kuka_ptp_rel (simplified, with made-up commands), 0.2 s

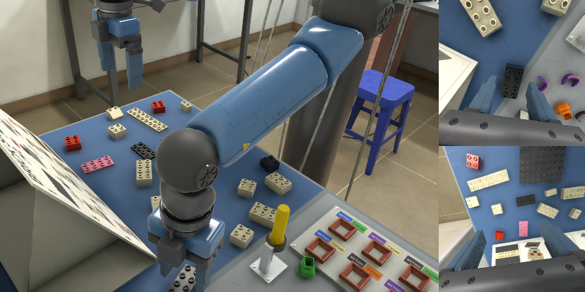R joints -5 -1 110 0 -109 5, 422 -184 186, 0 0 -100, 0 100 0, 94. L joints -2 26 47 0 -73 21, 563 197 40, 0 0 -100, -33 94 0, 52. Torso joints 820. Base. Camera 785 457 539, -58 -55 -59, -72 69 7

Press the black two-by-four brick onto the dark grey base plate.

L: PTP_REL {A1 -0.08, A2 1.75, A3 -5.18, A4 0.00, A5 3.44, A6 0.06}
L: GRIP(42.0)
